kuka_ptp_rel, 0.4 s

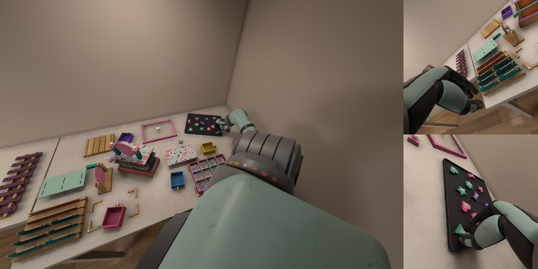R joints -17 34 42 87 76 -72 -9, 251 -639 23, 0 0 -100, 96 -27 0, 5, tips 13 27 104, 13 52 105, 5 37 62. L joints 20 15 8 128 80 -136 44, 423 238 195, 0 0 -100, -93 38 0, 14, tips 13 -26 105, 17 -52 106, 3 -52 106. Torso joints 309. Base. Head -59 46. Camera 64 -70 637, 31 -59 -75, -85 -52 5

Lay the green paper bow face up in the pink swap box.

R: PTP_REL {A1 0.29, A2 -0.31, A3 -0.21, A4 -0.77, A5 -0.32, A6 0.67, A7 -0.86}
R: GRIP(3.9)
R: SET_thumb({thumb_x 0.3, thumb_y 1.5, thumb_z -0.2})
R: SET_index({index_x 0.4, index_y -1.4, index_z -0.1})
L: GRIP(14.1)
